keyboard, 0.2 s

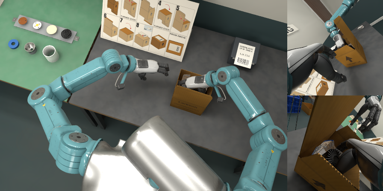R 204 1205 425, -1 100 -3, -97 0 23, 76, tips 15 -2 124, 21 88 126, 4 88 125. L 43 1107 461, 30 95 5, -94 31 -14, 78, tips 15 0 124, 21 -93 125, 4 -93 125. Base. Camera 2102, 0 95 32, 100 0 0

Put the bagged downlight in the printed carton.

R> f2 x15
